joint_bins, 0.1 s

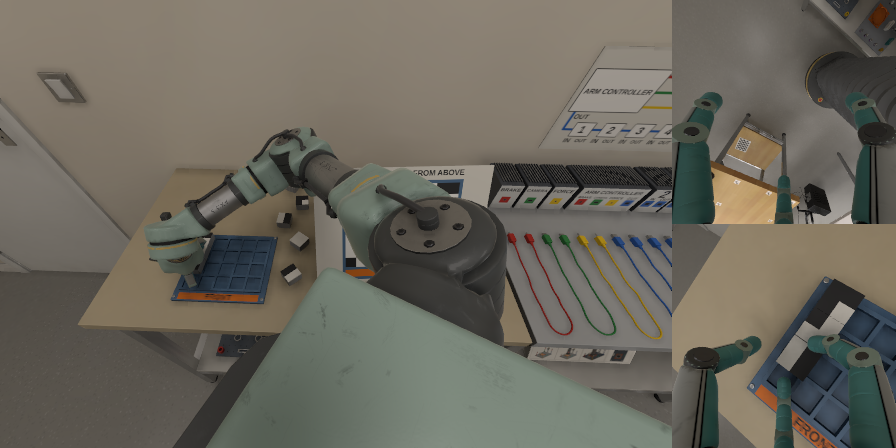R joints 68 38 -96 96 -163 80 20, 585 -219 50, 47 -9 -88, -78 -51 -36, 61, tips 0 -38 146, 34 19 147, -33 19 146. L joints -8 127 15 117 -82 93 -87, 354 384 407, 0 0 -100, 0 -100 0, 142, tips 0 82 147, 71 -41 147, -71 -41 147. Torso joints 490. Base. Head -62 50. Camera 62 -67 671, 30 -56 -77, -88 -48 0

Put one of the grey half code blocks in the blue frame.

129 128 128 129 128 129 128 108 128 128 128 127 128 128 128 128 128 128 128 128 128 128 128 128 255 128 128 128 128 128 128 128 128 128 128 128 128 128 128 128
